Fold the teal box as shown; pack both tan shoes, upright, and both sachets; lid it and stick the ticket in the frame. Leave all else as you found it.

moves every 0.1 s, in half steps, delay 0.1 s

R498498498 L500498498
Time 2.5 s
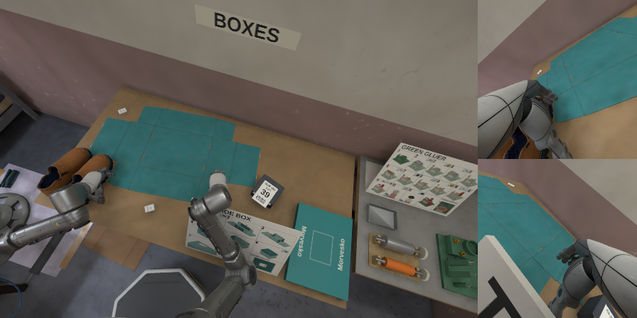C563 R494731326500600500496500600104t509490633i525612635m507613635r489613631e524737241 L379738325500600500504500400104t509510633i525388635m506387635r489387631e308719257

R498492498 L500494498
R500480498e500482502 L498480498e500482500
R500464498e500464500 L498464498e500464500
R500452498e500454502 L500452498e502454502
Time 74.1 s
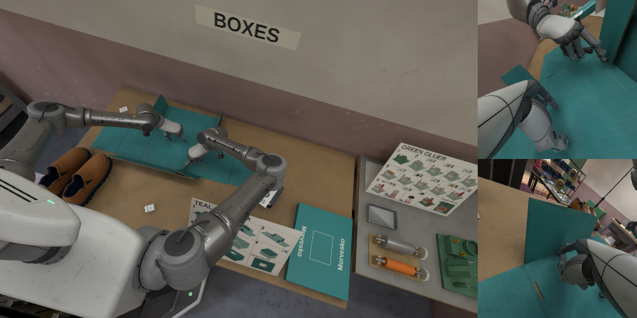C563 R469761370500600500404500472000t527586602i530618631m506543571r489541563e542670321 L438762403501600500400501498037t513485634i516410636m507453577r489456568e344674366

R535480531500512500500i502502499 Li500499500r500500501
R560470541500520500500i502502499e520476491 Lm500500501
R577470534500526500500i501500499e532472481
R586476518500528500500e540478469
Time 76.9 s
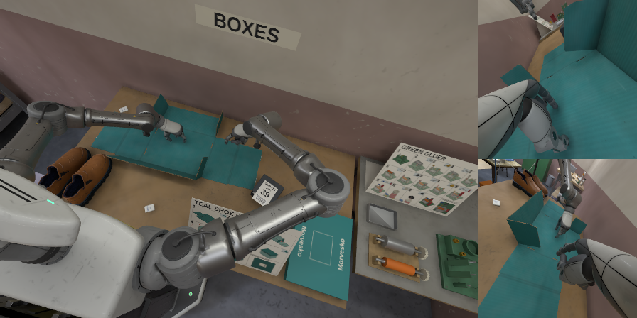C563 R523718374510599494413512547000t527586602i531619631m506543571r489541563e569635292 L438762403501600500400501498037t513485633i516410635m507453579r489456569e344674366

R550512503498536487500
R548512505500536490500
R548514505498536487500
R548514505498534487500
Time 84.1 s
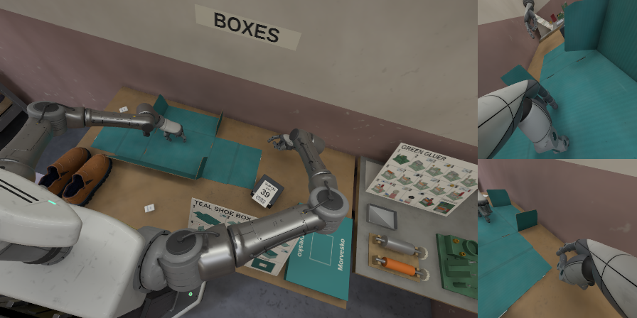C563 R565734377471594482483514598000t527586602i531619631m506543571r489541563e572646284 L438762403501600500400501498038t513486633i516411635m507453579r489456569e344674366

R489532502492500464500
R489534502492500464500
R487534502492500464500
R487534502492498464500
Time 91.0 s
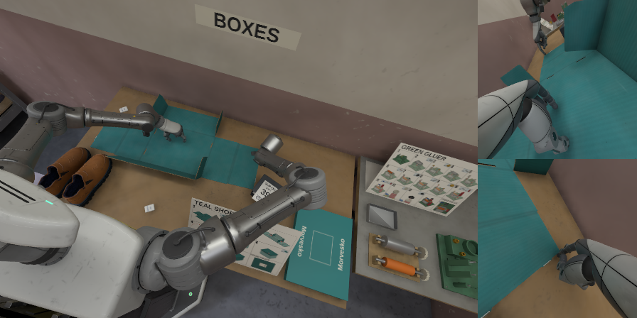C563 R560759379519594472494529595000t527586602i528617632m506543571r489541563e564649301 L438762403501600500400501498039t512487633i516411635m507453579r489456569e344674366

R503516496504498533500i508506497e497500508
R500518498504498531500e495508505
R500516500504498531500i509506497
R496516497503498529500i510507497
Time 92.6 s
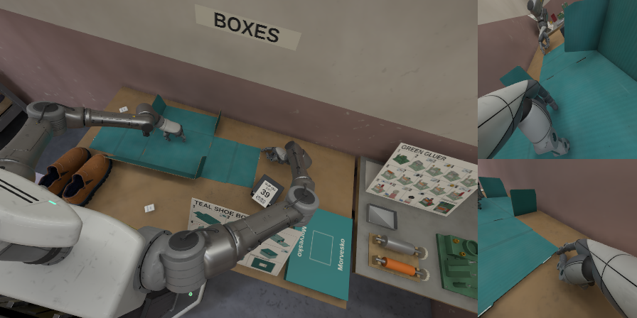C563 R562765379457589487483506598000t527586602i533621630m506543571r489541563e563671293 L438762403501600500400501497042t512491634i516414635m507453579r489456569e343674366

R488510500505494527500i507502499
R486504499503494517500i507502499
R484500499i506501499
R484498501502496502500i506500499
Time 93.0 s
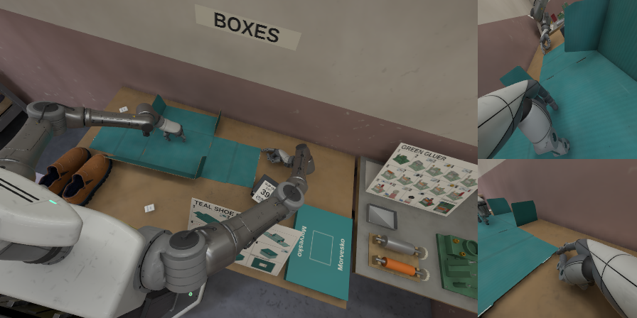C563 R562767379444582489482501598000t527586602i533621630m506543571r489541563e555681300 L438762403501600500400501497042t512491633i516414635m507453579r489456569e343674366

hold
R486498499i506499500
R487494506502494500500
R494480521506492499500i505499500e466512543
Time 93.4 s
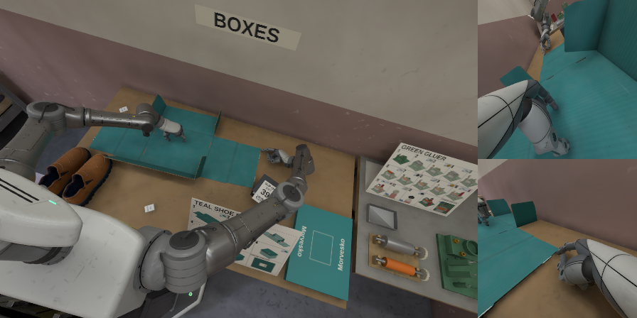C563 R562767379443581490483500598000t527586602i532621630m506543571r489541563e555681300 L438762403501600500400501497042t512491633i516414635m507453579r489456569e343674366

R495482517506492503500i505499500e446524553
R482498497499494508500e449526544
R480500486498498512500i496500501e472520517
R489484492500498510500i494499501e493516495
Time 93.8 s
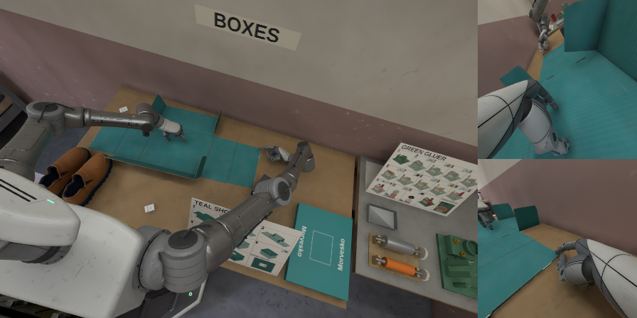C563 R560765381439578489479497598000t527586602i536619630m506543571r489541563e546686308 L438762404501600500400501497041t512490633i516412635m507453579r489456569e343674366

R493476495501498508500e506518479
R488470500502500509500e513522462
R481460503502500509500
R484466501503500507500
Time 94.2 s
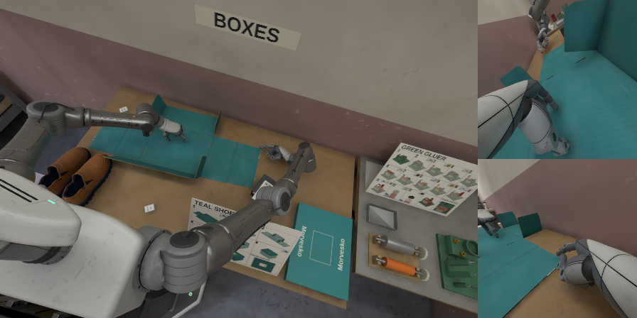C563 R559760381435575489479495598000t527586602i531618631m506543571r489541563e548689302 L438762403501600500400501497042t512491633i516413635m507453579r489456569e343674366

R490484500
hold
hold
hold
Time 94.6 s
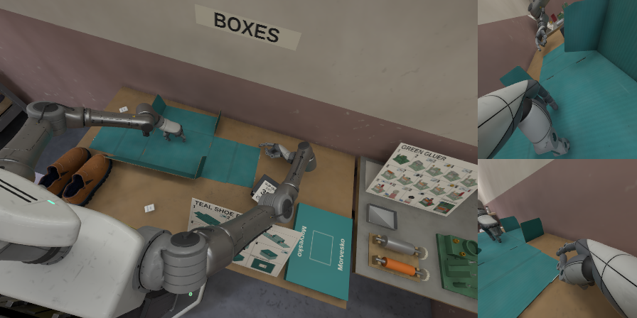C563 R557756381433574490479494598000t527586602i531618631m506543571r489541563e550692296 L438762403501600500400501497042t512491633i516413635m507453579r489456569e343674366

hold
R496498497
hold
hold
hold
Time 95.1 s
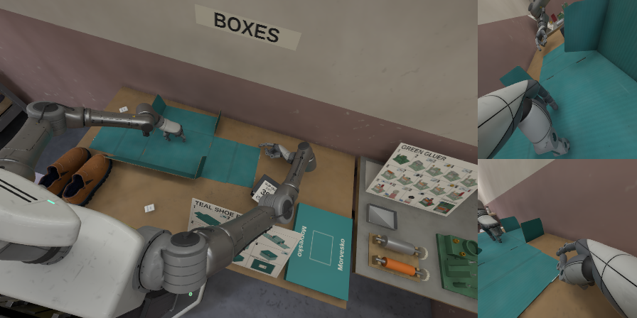C563 R557756381433574490479494598000t527586602i531618631m506543571r489541563e550692296 L438762403501600500400501497042t512491633i516413635m507453579r489456569e343674366

hold
Re509480508
Re517468509
Re514468511
Re510472514
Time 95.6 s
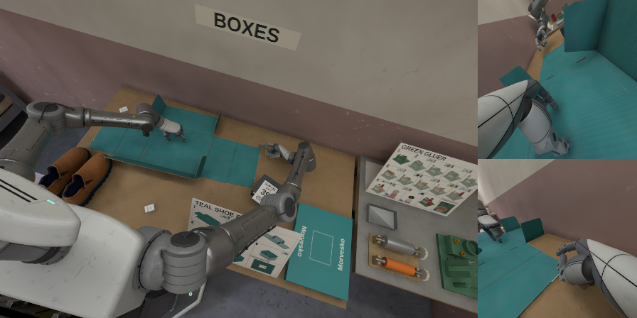C563 R557756381433574490479494598000t527586602i531618631m506543571r489541563e552689296 L438762403501600500400501497042t512491633i516413635m507453579r489456569e344674366

Re507472518
Re505474519
Re500476520
hold
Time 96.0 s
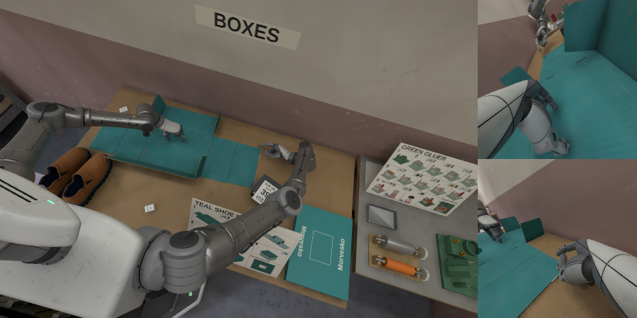C563 R557756381433574490479494598000t527586602i531618631m506543571r489541563e555683298 L438762403501600500400501497042t512491633i516413635m507453579r489456569e343674366

hold
hold
R511482486498500491500e531476475 L495476495t501493500i501500500
R525466472497498483500 L495430495t501485500i501508500m500500499r500500499
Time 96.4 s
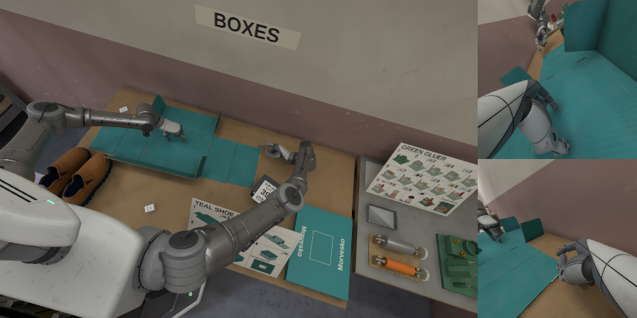C563 R557756381433574490479494598000t527586602i531618631m506543571r489541563e555681299 L438762403501600500400501497042t512491633i516413635m507453579r489456569e344674366

R531456463498496479500 L499394496t502477498i502519498m500500497r500500497
R530458461498496479500 L495388495t502474495i502525495
R528480469497498483500 L488396510502502500500t499507500i499497500m500500503r500500503e488438512
R526502478498500487500 L481410527504504501500t498512502i498492502e492440511
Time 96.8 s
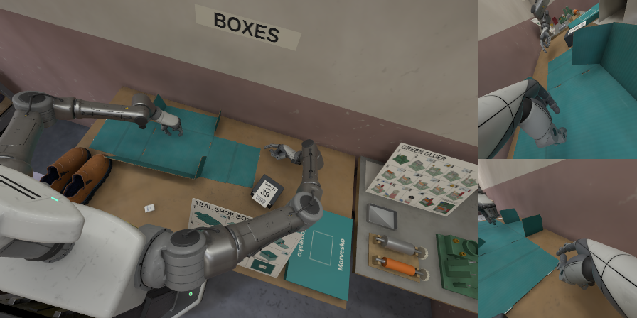C563 R564749374444582487476499597000t527586602i531618631m506543571r489541563e567671286 L437744403500600500400500498012t516469632i518429634m507453576r489456567e338663368

R516508489499500494500 L471438550514508501500t498511503i498493503
L459464566526512501500t500497501m500500501
L449482576532512502500t501493500i500505500
L444494581532512502500t501493500i500506500
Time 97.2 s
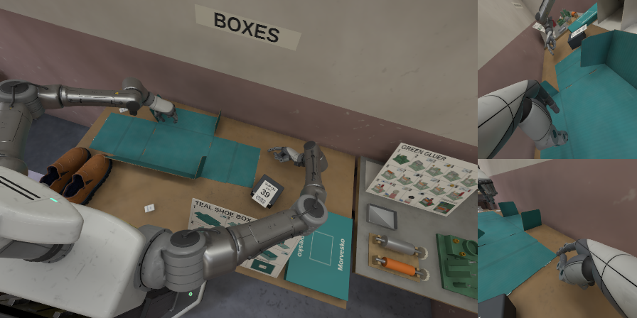C563 R569750372449585486476502597000t527586602i531618631m506543571r489541563e568669285 L430729416500599515400499505021t514476634i516424636m507453580r489456571e332653368

L444498583532514502500t501495500i500506500
L446498586532514502500
L446498586532514504500t500497500i500505499
L446502584532512504500t501487497i502514496m500500498r500500498e506510501
